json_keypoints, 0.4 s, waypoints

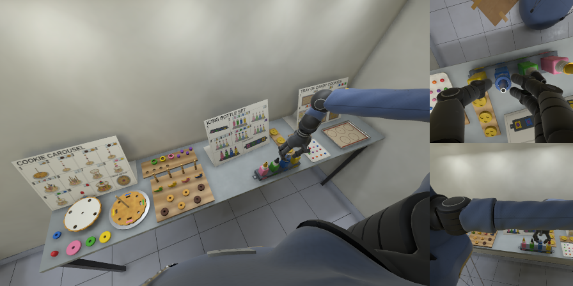R 548 -559 125, 0 1 -100, 18 98 1, 36, tips 0 -30 176, 15 28 178, -15 29 178. Base. Head -15 50. Camera 137 -21 884, 61 -16 -77, -26 -97 0
{"arm": {"points": [548.1, -559.7, 244.6, 543.4, -586.4, 124.4, 553.5, -531.1, 124.9], "thumb": [0.0, -30.2, 176.3], "index": [15.2, 28.4, 178.3], "middle": [-15.2, 28.6, 177.8]}, "base": [0.0, 0.0, 0.000], "head": [-0.260, 0.874]}

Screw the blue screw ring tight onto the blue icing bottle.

{"arm": {"points": [550.6, -559.6, 245.0, 566.8, -582.1, 124.9, 535.1, -535.4, 125.2], "thumb": [0.0, -30.3, 176.2], "index": [15.2, 28.1, 178.3], "middle": [-15.2, 28.9, 177.8]}, "head": [-0.257, 0.874]}
